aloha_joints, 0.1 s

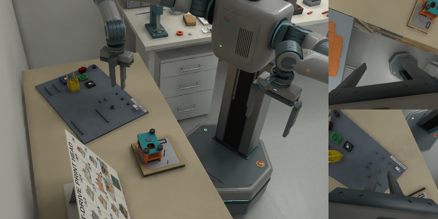R joints 104 52 -104 113 -84 83 38, 553 -282 120, 0 0 -100, -38 93 0, 32. L joints 110 66 -87 124 109 -103 61, 454 347 251, 0 0 -100, 0 -100 0, 128. Torso joints 638. Base. Camera 1342 647 1043, -58 -49 -66, -67 74 4
[1.920, 1.144, -1.516, 2.164, 1.905, -1.793, 1.063, 1.00, 1.810, 0.906, -1.819, 1.978, -1.461, 1.454, 0.661, 0.25, 0.638, 0.000, 0.000, 0.000]

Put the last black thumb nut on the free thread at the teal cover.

[1.919, 1.144, -1.517, 2.165, 1.903, -1.792, 1.064, 1.00, 1.818, 1.092, -1.817, 2.021, -1.485, 1.502, 0.062, 0.25, 0.639, 0.000, 0.000, 0.000]
